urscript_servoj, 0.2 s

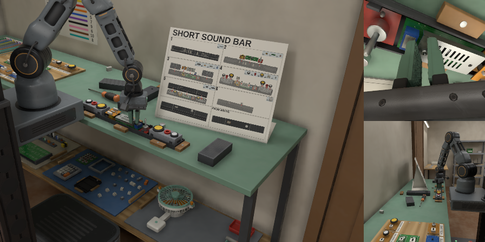R joints 51 29 128 0 23 93, 277 -272 41, 0 0 -100, -58 82 0, 12. Torso joints 483. Base. Camera -635 -1152 695, 72 52 -46, 60 -80 4
servoj([0.8969, 0.5006, 2.2345, 0.0001, 0.4061, 1.6285])
rq_move(223)
set_torso([0.483])
set_base([0.000, 0.000, 0.0000])

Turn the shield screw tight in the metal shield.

servoj([0.8971, 0.5009, 2.2343, 0.0006, 0.4061, 1.1042])
set_base([0.000, 0.000, 0.0002])
